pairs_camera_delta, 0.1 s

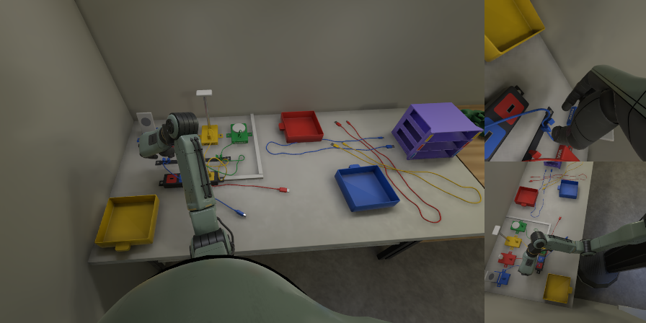R -294 -21 832, -4 22 98, -100 7 -6, 20, tips 20 29 149, 20 83 150, 8 53 89, -13 48 79. Base. Head -17 51. Camera 721, 0 -62 -78

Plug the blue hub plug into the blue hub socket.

position x=+1 y=-6 z=-14 rotation rx=+0.9 ry=+0.8 rz=+0.3 grip=-1 thumb thumb_x=+0 thumb_y=+0 thumb_z=+0 index index_x=+0 index_y=+0 index_z=+0 middle middle_x=+0 middle_y=+0 middle_z=+0 ring ring_x=+0 ring_y=+0 ring_z=+0 | base forward=+0 left=+0 turn_left=+0.0 | head pan=+0.2 tilt=+0.0
